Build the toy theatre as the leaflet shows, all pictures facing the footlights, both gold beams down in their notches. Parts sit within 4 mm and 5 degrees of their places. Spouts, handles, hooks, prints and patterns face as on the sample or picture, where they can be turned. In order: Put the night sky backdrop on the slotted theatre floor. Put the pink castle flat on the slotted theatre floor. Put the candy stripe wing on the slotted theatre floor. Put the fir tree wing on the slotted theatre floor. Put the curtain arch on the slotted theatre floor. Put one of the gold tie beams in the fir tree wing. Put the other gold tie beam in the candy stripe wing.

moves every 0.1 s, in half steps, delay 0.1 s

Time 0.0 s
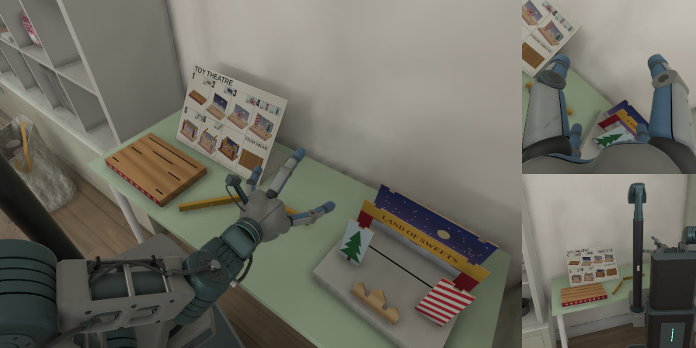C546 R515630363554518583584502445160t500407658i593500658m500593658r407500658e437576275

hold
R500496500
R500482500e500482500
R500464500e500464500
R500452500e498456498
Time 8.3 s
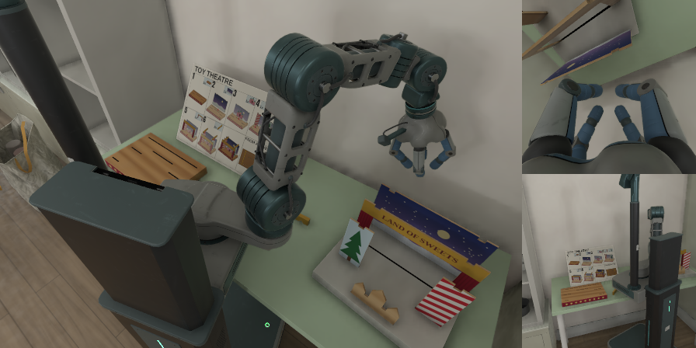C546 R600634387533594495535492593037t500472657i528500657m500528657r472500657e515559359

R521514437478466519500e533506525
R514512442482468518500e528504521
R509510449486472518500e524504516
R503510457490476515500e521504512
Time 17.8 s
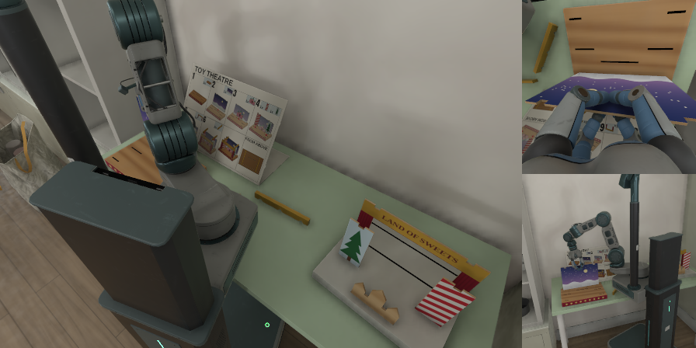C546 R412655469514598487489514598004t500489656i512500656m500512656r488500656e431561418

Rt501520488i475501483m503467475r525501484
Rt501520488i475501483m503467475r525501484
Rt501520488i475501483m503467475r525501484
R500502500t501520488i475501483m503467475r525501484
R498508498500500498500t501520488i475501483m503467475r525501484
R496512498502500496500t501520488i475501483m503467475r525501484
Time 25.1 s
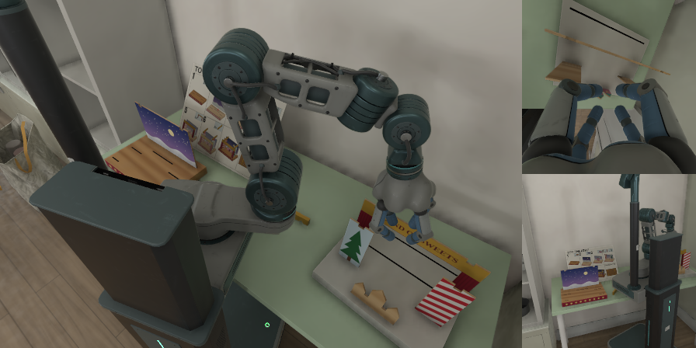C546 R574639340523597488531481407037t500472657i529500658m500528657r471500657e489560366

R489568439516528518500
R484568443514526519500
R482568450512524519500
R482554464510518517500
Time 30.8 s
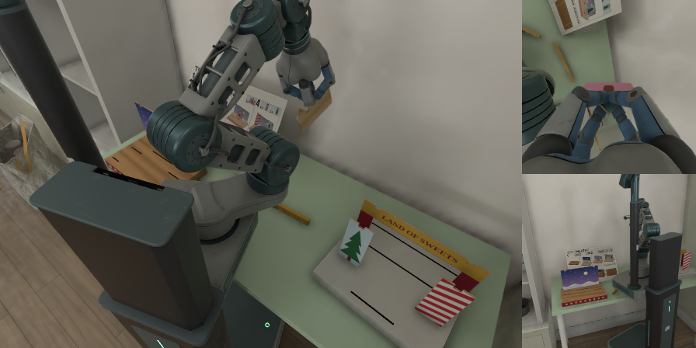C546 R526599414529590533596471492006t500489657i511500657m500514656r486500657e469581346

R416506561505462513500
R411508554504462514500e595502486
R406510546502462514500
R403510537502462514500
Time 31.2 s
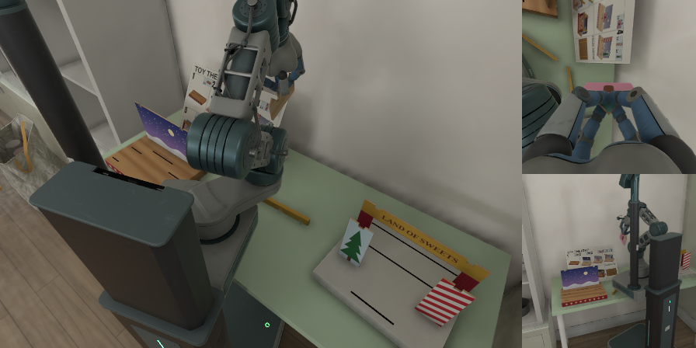C546 R508601427510590542596480518006t500489657i511500657m500514656r486500657e486582342

R397510531502462514500
R394512528501462512500
R394514526499462512500
R392518522499460510500
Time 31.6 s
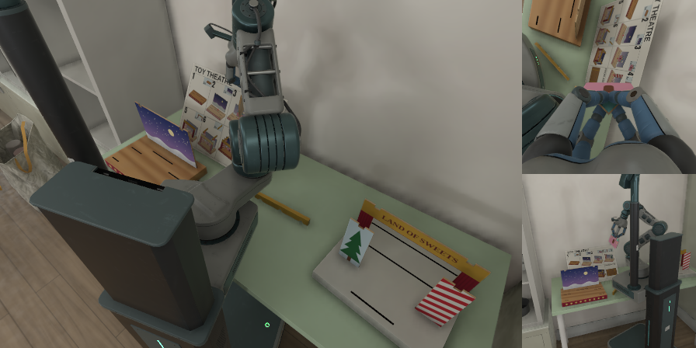C546 R486603434490590543589489544006t500489657i511500657m500514656r486500657e503584347

R391522518501460508500
R391524516501462506500
R391526516500462504500
R393532518502462500500e521478582
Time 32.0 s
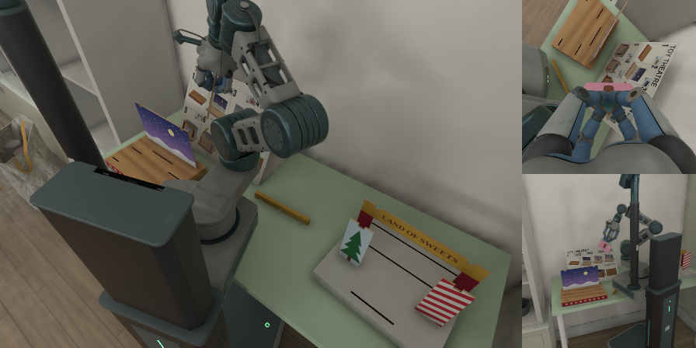C546 R462608438474589537574494567006t500489657i511500657m500514656r486500657e514585362

R395538517502464496500e503462584
R397542517501464492500e487438582
R404546521502464486500e462436575
R412550522502466484500e436440563
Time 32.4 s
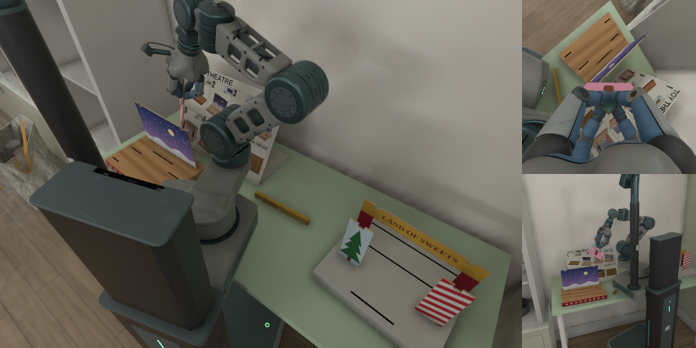C546 R439616442468590529552491585006t500489657i511500657m500514656r486500657e514576380

R418554525502468480500i482499489r517499491e422446557
R429558528502468478500
R435558529499470476500
R439560529499472474500
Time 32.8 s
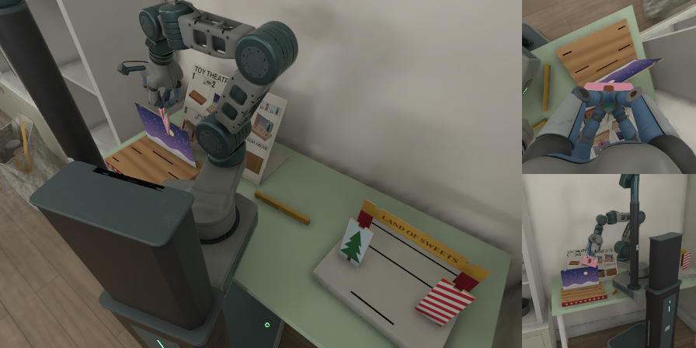C546 R422627446476595523528485595006t500489657i511500657m500514656r486500657e498564393

R443566530499474472500
R449572530499476470500
R453580529497476470500
R457588529495476470500
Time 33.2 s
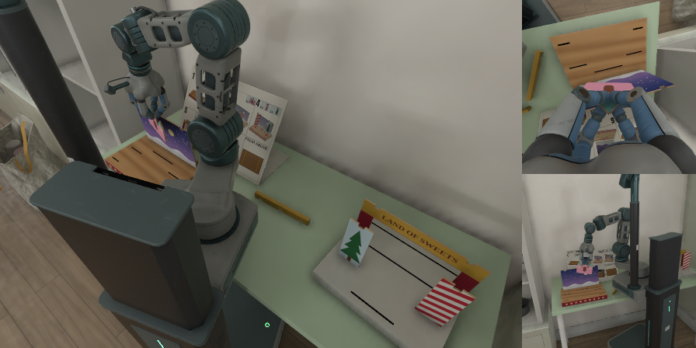C546 R410641452493598518506483598006t500489657i511500657m500514656r486500657e474558405

R467594528495482474500
R476592521498486480500
R489572513499492490500
R497546506500498496500
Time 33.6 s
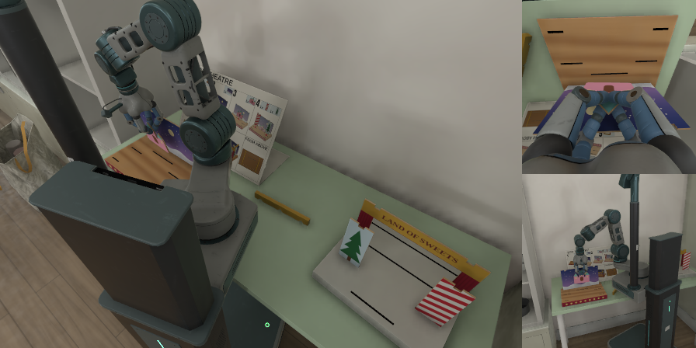C546 R402660456510598514488487598006t500489657i511500657m500514656r486500657e449559415

R502522502
hold
R502500502i482499489r517499491
Ri482499489r517499491
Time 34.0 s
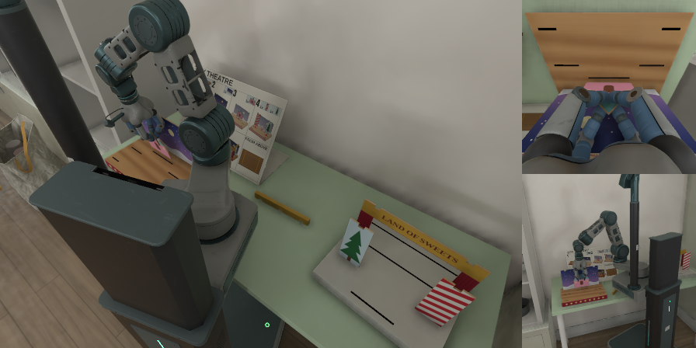C546 R402667457512598514487487598006t500489657i511500657m500514656r486500657e444561418

Ri482499489r517499491
Ri482499489r517499491
R500504500i482499489r517499491
R500510500498498502500i482499489r517499491
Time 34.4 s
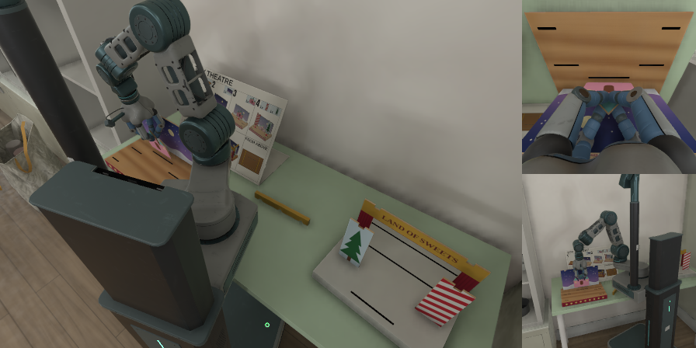C546 R402667457511598514487487598006t500489657i511500657m500514656r486500657e444561418

R500514500i482499489r517499491
R500514500498498502500i482499489r517499491
R500512498i482499489r517499491
R500506500498500500500i482499489r517499491
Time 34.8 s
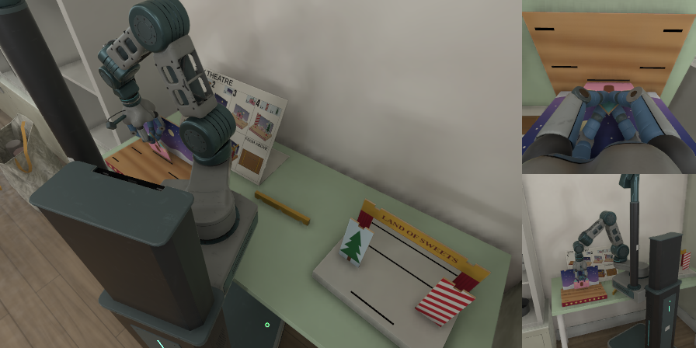C546 R402670457510599513486488598006t500489657i511500657m500514656r486500657e443561419

R500500500i482499489r517499491
Ri482499489r517499491
Ri482499489r517498491
R500502500i482498489r517498491
R500508500i482498489r517498491
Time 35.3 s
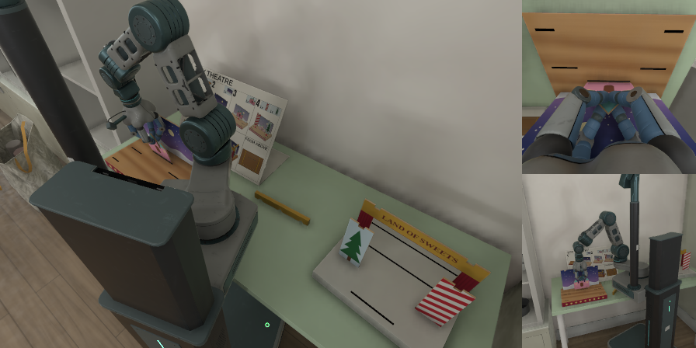C546 R402670457510599512486489598006t500489657i511500657m500514656r486500657e443561419

R502510500i482498489r517498491
R502508500i482498489r517498491
R500508500i482498489r517498491
R500510500i482498490r517498491
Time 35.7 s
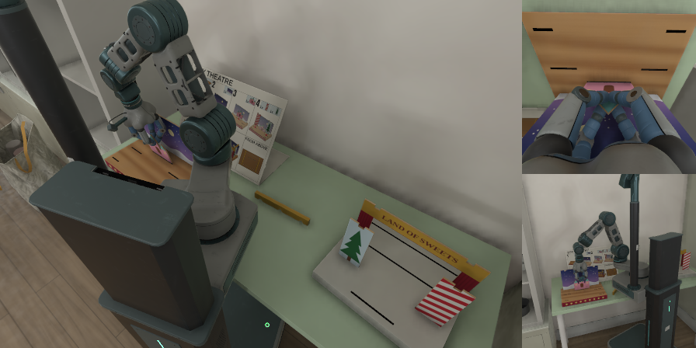C546 R402672457510599512486489598006t500489657i511500657m500514656r486500657e442562419

R500510500i482498490r517498491
R500506500i482498489r517498490
Ri482498489r517498491
Ri482498489r517498491
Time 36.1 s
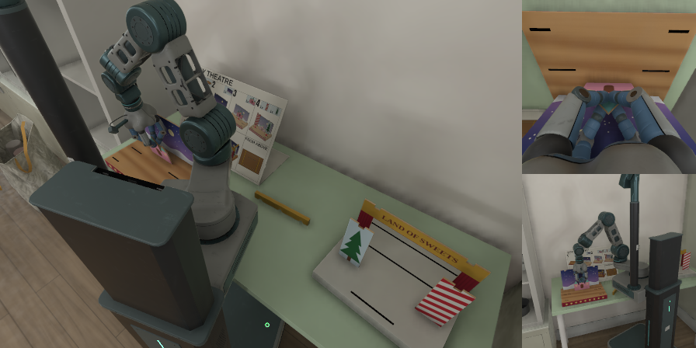C546 R402674457510599512486489598006t500489657i511500657m500514656r486500657e441562420

R500500500i482498489r517498491
Ri482498489r517498490
Ri482498489r517498490
R502500500504500498500i482498489r517498490
R504502504507500493500i482498489r517498491
R504504504511500491500i482498489r517498491
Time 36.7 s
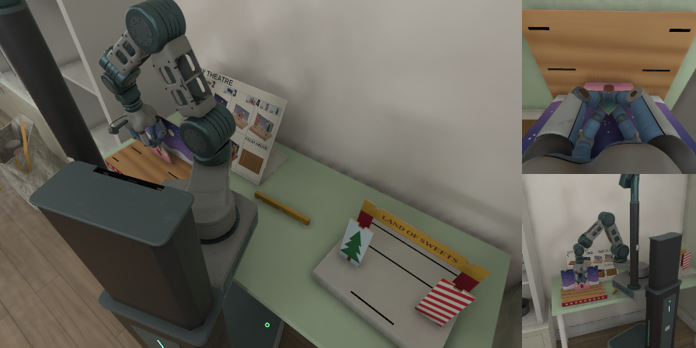C546 R402674457511598514486488598006t500489657i511500657m500514656r486500657e441562420

R505506506515500488500i482498489r517498491
R505508506513500489500i482498489r517498490
R505510506509500493500i482498490r518498490
R505514506i482498489r517498490
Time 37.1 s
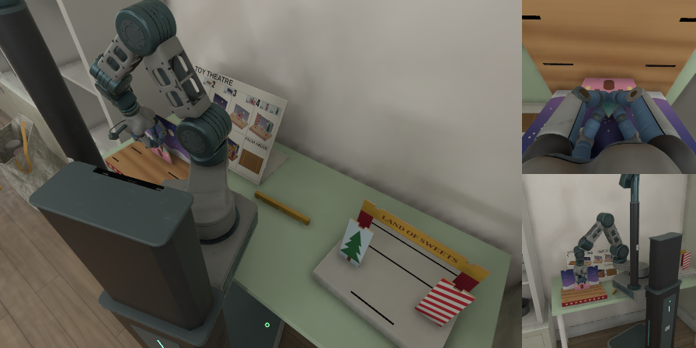C546 R403675459518596522485480597007t500489657i511500657m500515657r486500657e436563419

R504516504i482498490m499484491r518498490
R502514504i482498490m499484491r518498490
Ri482498490m499484491r518498490
Ri482498490m499484491r518498490
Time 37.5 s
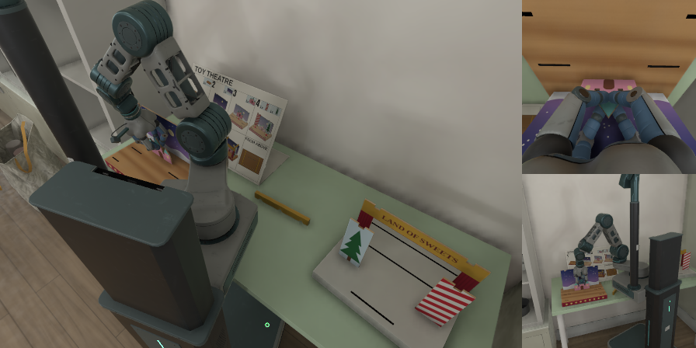C546 R403678459519595523485479597007t500489657i511500657m500515657r486500657e434564419

Rt500510494i482498490m499484491r518498490
Ri482498490m499484491r518498490
R502502502502500498500t500505497i491499495m500492496r509499495
R502502500506500495500t500500501i500500501m500501500r499500500
R502502500507500493500t500498500i502500500m500502500r498500500
R500502498507500493500t500496500i504500500m500504500r496500500
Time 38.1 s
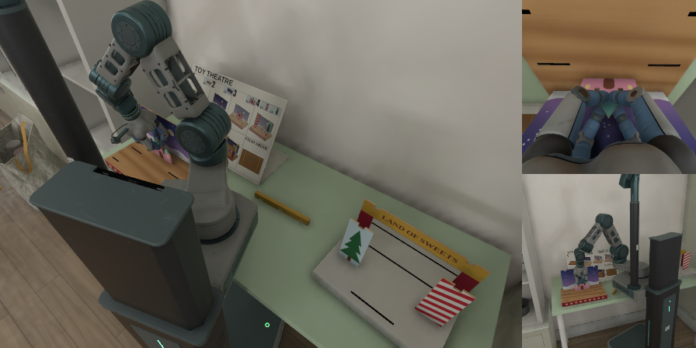C546 R404678459520595525484478596010t500488657i512500658m500517657r484500658e433564419

R500502498507500493500t500488500i512500499m500509499r491500499
R500498498507500493500t500482500i519500499m500516499r485500499
R498492498508500495500t500487501i516500500m500512500r489500500
R498484498508500495500t500495500i507500500m500503500r496500500
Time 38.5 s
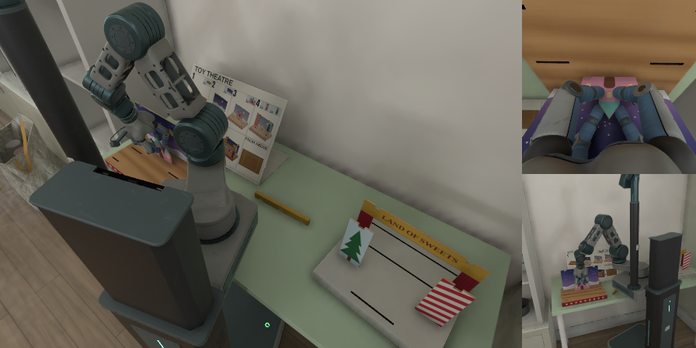C546 R404678459524592530483473595036t500473657i526500657m500528657r473500657e430565418

R500476498506500495500
R500468500t500501500
R500450500i499500500
R500426500
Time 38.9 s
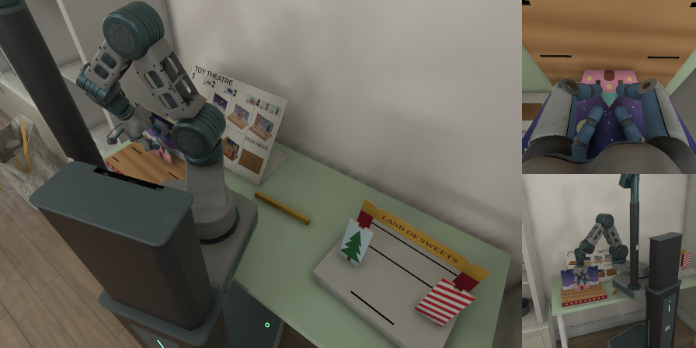C546 R404672459526591533483471594038t500472657i529500657m500529657r471500657e430564415

R504404498500498502500
R508394495501498506500
R513390491500498514500
R521390486496498521500
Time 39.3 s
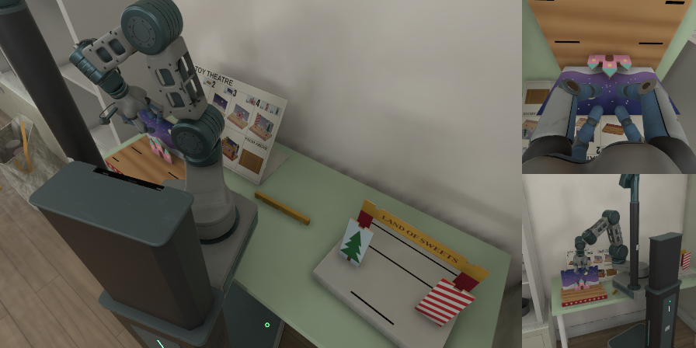C546 R404651458522592533483470594038t500472657i529500657m500528657r471500657e442559411

R534398482497496526500
R546410477496496533500
R559426471496496537500
R573440470496494539500
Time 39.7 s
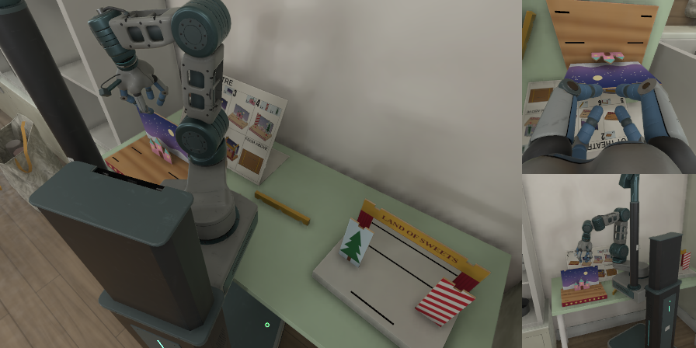C546 R411630454500595531487469594038t500472657i529500657m500528657r471500657e468558406

R585452471498494534500
R599462469499496528500
R605470470500498522500
R610476474501498512500e604562438
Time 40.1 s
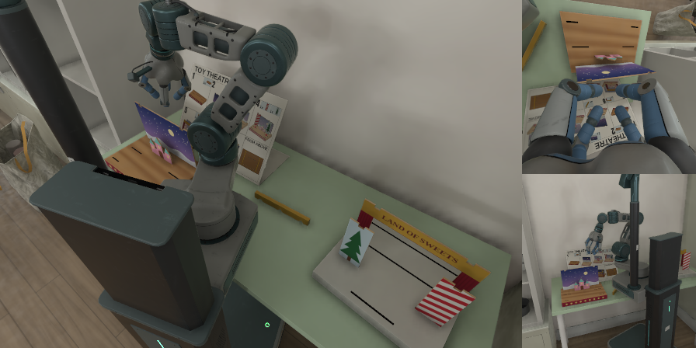C546 R430621448477592530491467594038t500472657i529500657m500528657r471500657e502568396

R610480478500500504500e557554417
R609484482502502498500e525540397
R611486482503502492500e509522396
R613486482505502487500
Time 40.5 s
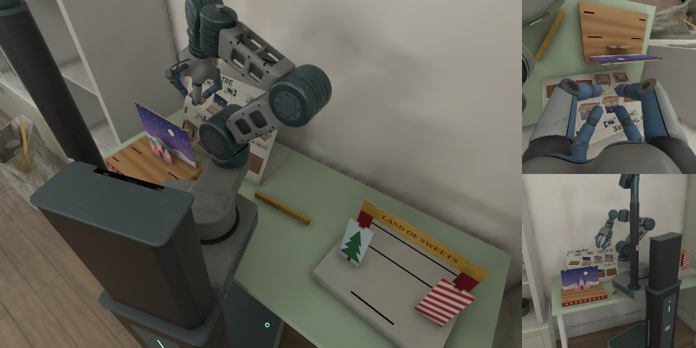C546 R453616443474591532492464593038t500472657i529500657m500528657r471500657e517580378

R611488484504504485500
R609488484504506483500
R609492484502506482500
R611494482502504480500
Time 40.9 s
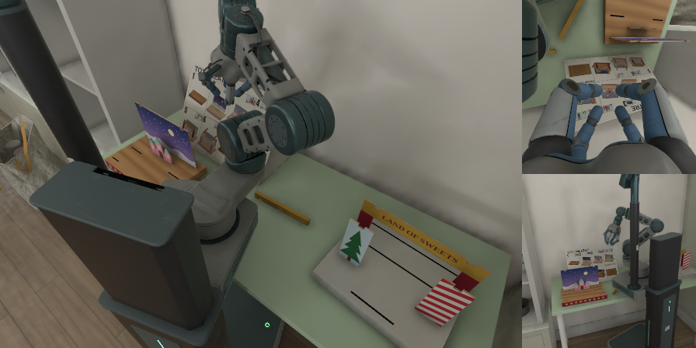C546 R477614440484592536490462592038t500472657i529500657m500528657r471500657e515582358

R610494478504504479500
R610494474504506477500
R608496472502506478500
R605498470500506478500
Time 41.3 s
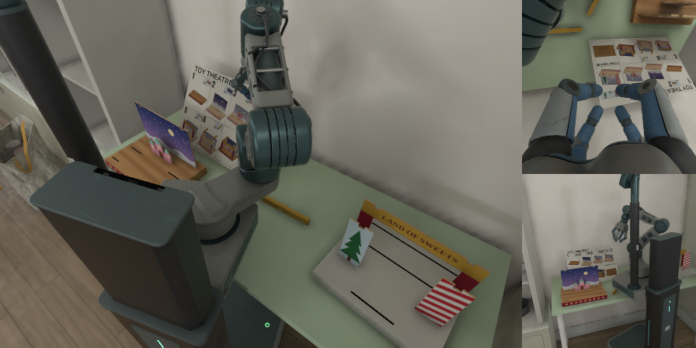C546 R500613435499592539488462592038t500472657i529500657m500528657r471500657e505579344

R607500464500506478500
R604502458500506478500
R601504453498508478500
R599506447496508478500
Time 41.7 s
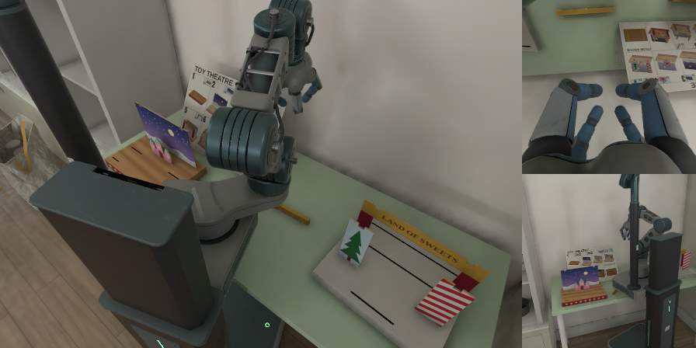C546 R520613428513592538485464592038t500472657i529500657m500528657r471500657e492576338

R594508439494506481500
R589510432494506483500
R585514426492506485500
R576516423488508485500
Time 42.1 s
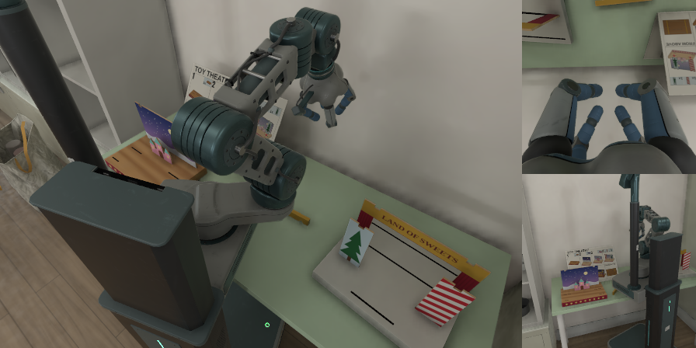C546 R543615413528590533485470594038t500472657i529500657m500528657r471500657e481573338

R572516418487508487500
R567518414487506491500
R562520409485506494500
R558522407485506494500
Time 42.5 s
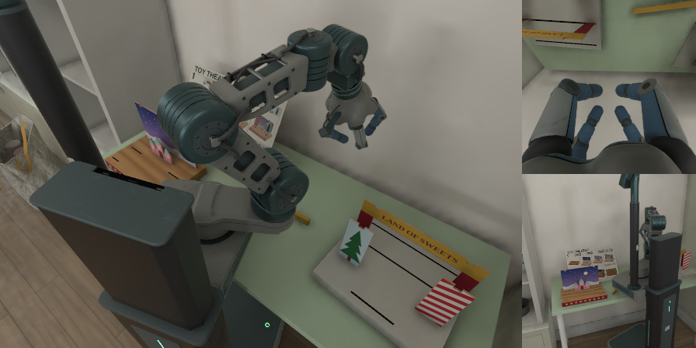C546 R558618395536590523487480597038t500472657i529500657m500528657r471500657e475570341

R555524410485506496500
R552526406484506498500
R550526404484506500500
R548526406484506502500
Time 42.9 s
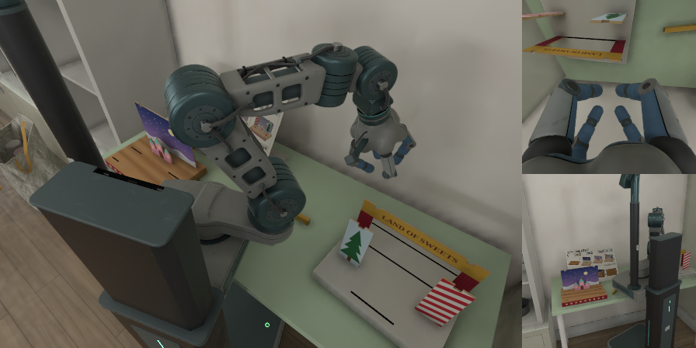C546 R570624375539592512490491599038t500472657i529500657m500528657r471500657e475565345

R548528404484506504500
R548530404485506506500
R546530404485506508500
R546532404485506510500
